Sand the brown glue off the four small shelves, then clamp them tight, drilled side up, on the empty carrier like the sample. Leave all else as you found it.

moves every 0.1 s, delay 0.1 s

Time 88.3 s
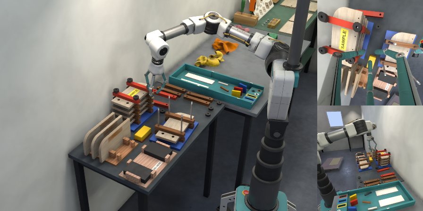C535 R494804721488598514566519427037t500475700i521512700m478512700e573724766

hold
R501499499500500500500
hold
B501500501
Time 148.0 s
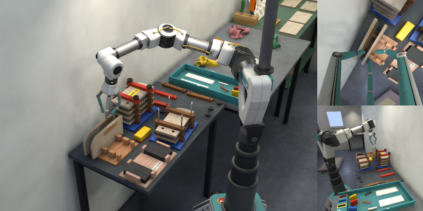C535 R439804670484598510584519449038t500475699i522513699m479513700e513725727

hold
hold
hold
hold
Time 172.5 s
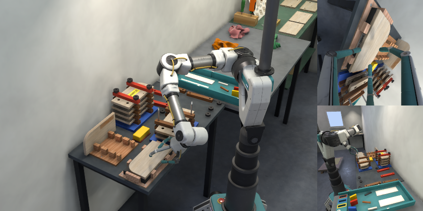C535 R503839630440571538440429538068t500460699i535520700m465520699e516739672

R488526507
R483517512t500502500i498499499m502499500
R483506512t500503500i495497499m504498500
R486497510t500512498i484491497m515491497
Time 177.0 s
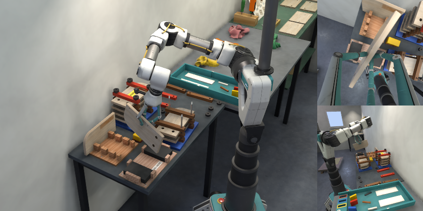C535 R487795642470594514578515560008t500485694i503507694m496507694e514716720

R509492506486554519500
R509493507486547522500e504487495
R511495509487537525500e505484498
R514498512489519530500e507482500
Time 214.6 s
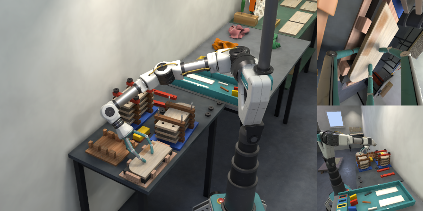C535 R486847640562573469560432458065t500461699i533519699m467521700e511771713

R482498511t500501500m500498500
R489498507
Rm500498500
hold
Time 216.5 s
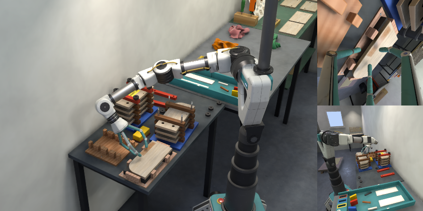C535 R480841648558579481576439478067t500460699i534520699m465519700e510764714

R502480556492452526500
R502484566491449527500e508457565
R502487568491449527500
R503492563492450526500
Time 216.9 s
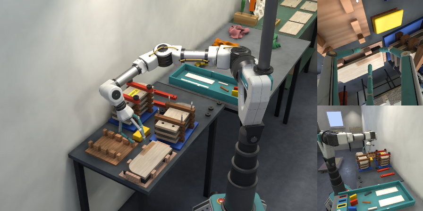C535 R478837670535594499588468534068t500460699i535520699m465520700e512749736

R505499556493452525500
R505507543493457522500
R505514529494463519500
R503515515496474513500
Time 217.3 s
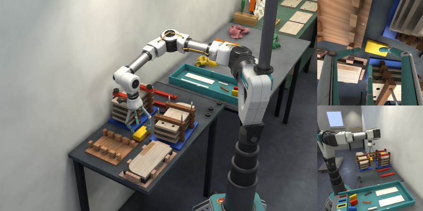C535 R477839687506600501563495578068t500460699i535520699m465520700e521744758

R502510505498485507500
hold
hold
hold
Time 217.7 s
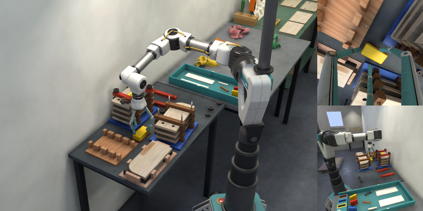C535 R477842689500600500552500585068t500460699i535520699m465520700e524745761

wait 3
R501505499
R501512499500501500500
R501520499
R500523500t500503500i498499500m503499500
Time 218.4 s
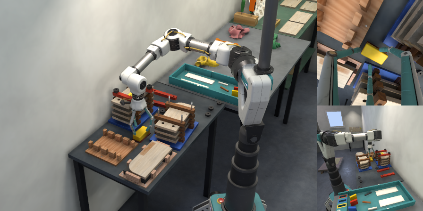C535 R477844689500600500553500585068t500460699i535520699m465520700e523747760

R501521500t500508500i493496500m508496500
R500516500t500512500i490494500m511494500
R501509499t500512500i490494500m511494500
Rt500501500i499499500m502499500
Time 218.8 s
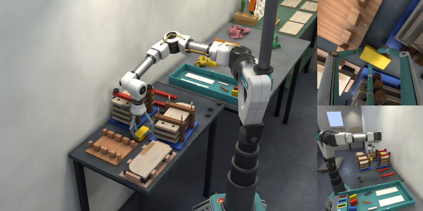C535 R477851689500600500553500585053t500468700i529516700m471516700e523750759

R502503500t500515496i479488494m522487493
Rt500532489i459477483m542476482
Rt500543482i446470472m554469471
R502499500t500542483i447471473m553471472
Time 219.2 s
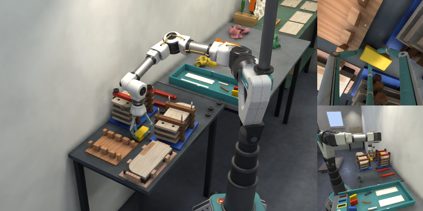C535 R477852689500600500553500585048t500471698i527515699m473515699e523750759

R502490500t500540484
R502478500t500538485i447471473m553470472
R501459499t500537486e503480505
R501444499
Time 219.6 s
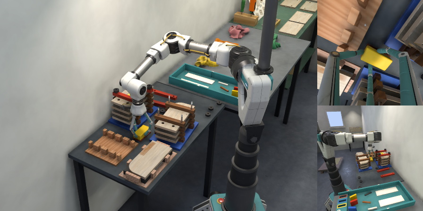C535 R477848689500600500553500585047t500473697i527516699m473516699e523747760

R501433499
R502430498
R505432492
R509439485i446471472m554470472
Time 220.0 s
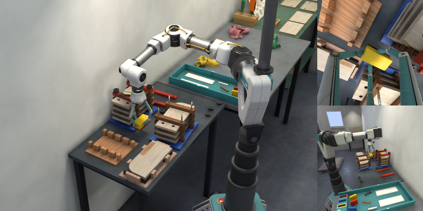C535 R477826689500600500553500585047t500473697i527516699m473516699e525737762

R516450471e495476487
R522460459
R527469448
R530476443
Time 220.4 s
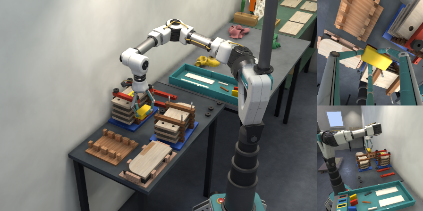C535 R482809679500600500553500585047t500473697i527516699m473516699e522729756

R528487446i445472472m554471472
R526501452
R519523467500500500500
R511543481e491516486
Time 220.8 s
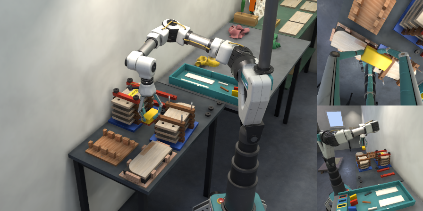C535 R492806661500600500553500585047t500473697i527516699m473516699e517728744

R505558492
R502563497t500536487i445472472m555472471
R502560499
R502551499
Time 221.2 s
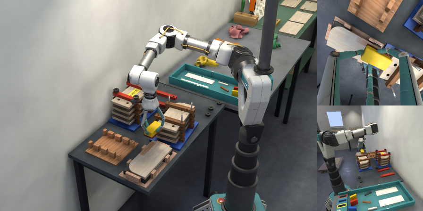C535 R493826658500600500553500585047t500473697i527516699m473516699e514737742

R502537499
R501523500
R501511500i444473471m556472471
hold
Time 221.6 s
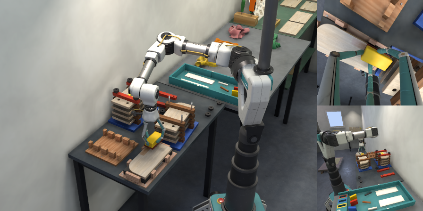C535 R494838658500600500553500585047t500473697i527516699m473516699e514742741

R501500499
hold
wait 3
R501501499t500535488i443474471
R500503497
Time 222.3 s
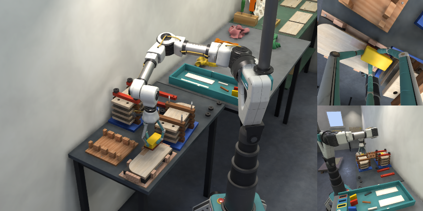C535 R494839658500600500553500585047t500473697i527516699m473516699e514743741

R493505486
R485505474
R479505464t500534488m556473472
R477504461
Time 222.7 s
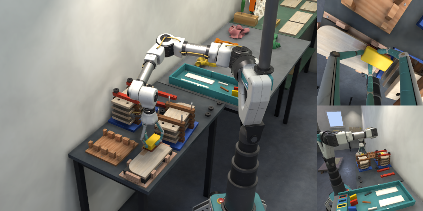C535 R490840653500600500553500585047t500474697i527517699m473516699e511744733

R476504461i444473472m556474472
R479504465
R493504486t500533489m557473471
R508504511
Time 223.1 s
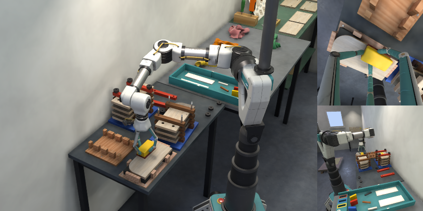C535 R483840640501600501553499585047t500474697i527517699m473517699e509746722

R520504530i445474472
R525504538i443474471
R527505540
R524505536
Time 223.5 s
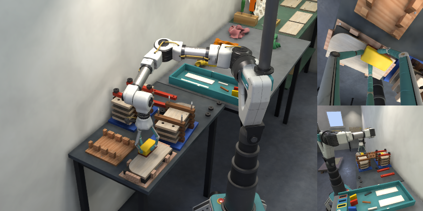C535 R488840649500600500553500585047t500473697i527517698m473516699e511745734

R511505514
R495504490t500533489i444474472m557475472
R483504470
R477504462
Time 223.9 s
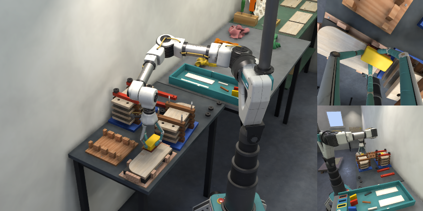C535 R490840653500600500553500585047t500474697i527517698m473517699e511745734

R476505459
R479505464
R493504486
R508504511
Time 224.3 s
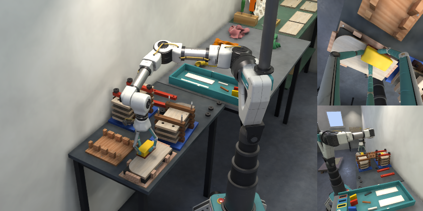C535 R483840640501600501553499585047t500474697i527517698m473517699e509747722

R520504530
R525504539t500532490i443475472m557474471
R527505540
R526505538
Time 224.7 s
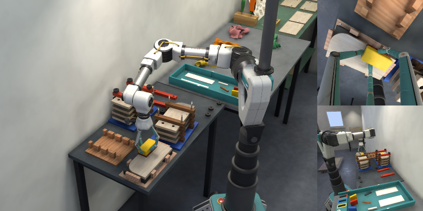C535 R488840649500600500553500585047t500473697i527517698m473517699e511745734

R519505527
hold
hold
hold
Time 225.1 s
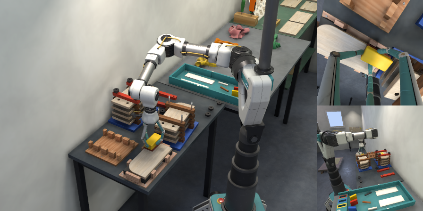C535 R493840657500600500553501585047t500473698i527516698m473516699e514745741

hold
R503490501500499500500
R503475501500498500500t500531490m557476471
R502454500500497500500i442475470m558475470
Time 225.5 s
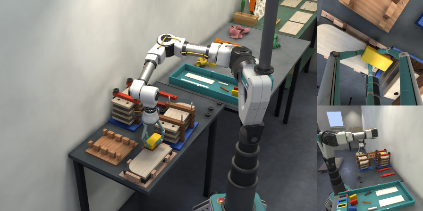C535 R494839658500600500553500585047t500473698i527517699m473517699e514744742

R501439500500497501500
R502431499500497500500i443476471m558475471e505467506
R502430501500497500500e507467506
R501437509501496500500e510469512
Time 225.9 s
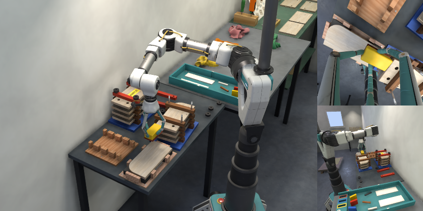C535 R494818658500600500550501587047t500473698i527517699m473517699e516733744

R501447521501496500500
R501461537500496500500
R501473551500497500500
R502484562500497499500t500530491m558476471
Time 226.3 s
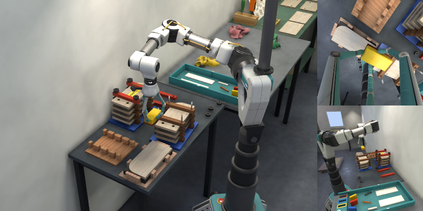C535 R493801666499600500545501589047t500473698i527517699m473517699e522727754

R501488567501496499500
R501490568501496500500
R501490567501496500500e539507547
R501496564501497500500e539506542
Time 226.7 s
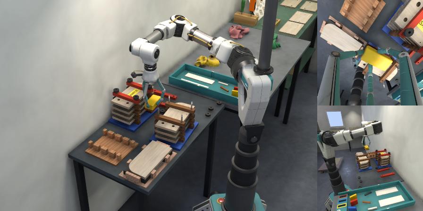C535 R493797690499600500541501591047t500473698i527517699m473517699e534729772

R501505558501496500500
R501522543501496500500
R501540527501496500500t500529492
R501555512501497500500
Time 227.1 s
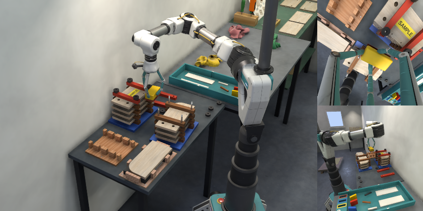C535 R493801709500600500537500593047t500473698i527517699m473517699e544733782

R500564504501497500500
R501568500500497500500e499524502
R501570499500496500500e497522500
R502568499500496500500e495522497
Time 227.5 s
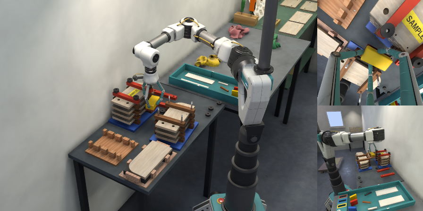C535 R492823711500600500534500594047t500473698i527517699m473517699e543741783

R502565499500497500500t500528491i442477471e495521497
R501556499500497501500
R502546499
R501530499
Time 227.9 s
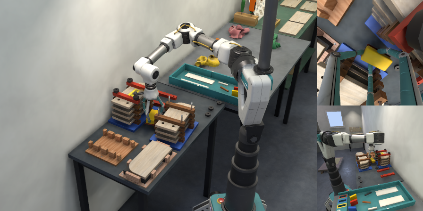C535 R493846711500600500530500596047t500473698i527517699m473517699e541748781

R501518499
R501508499
hold
hold
